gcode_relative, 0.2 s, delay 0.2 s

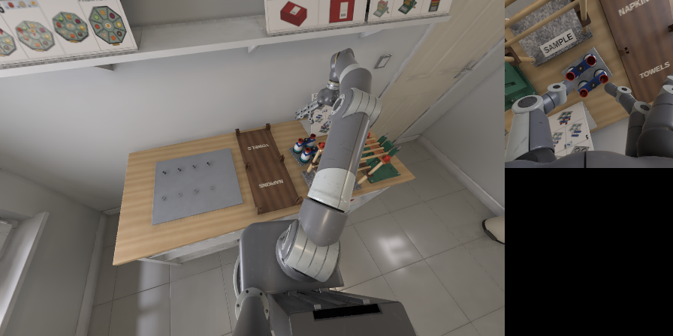R 682 -271 294, -22 9 -97, 33 94 1, 56, tips 0 -40 176, 30 124 157, 0 38 178, -30 125 157. Base. Head -5 57. Camera 10 151 922, 54 -4 -84, -8 -100 0

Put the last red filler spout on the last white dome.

G91 G1 X0.2 Y0.3 Z0.6 A0.0 B0.0 C0.0 S55.9
